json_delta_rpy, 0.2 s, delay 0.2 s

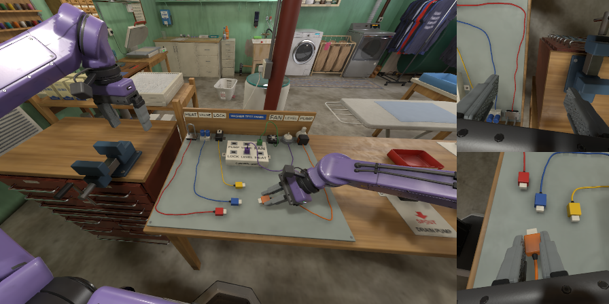R 409 -72 67, -6 67 -74, 93 31 20, 23. L 462 361 276, 0 0 -100, 0 100 0, 94. Base. Camera 131 13 524, 72 12 -69, 17 -99 0

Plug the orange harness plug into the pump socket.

{"right": {"position": {"x": 28.6, "y": 27.2, "z": 7.2}, "rotation": {"roll": -7.7, "pitch": -8.0, "yaw": 8.6}, "grip": 0.00}}
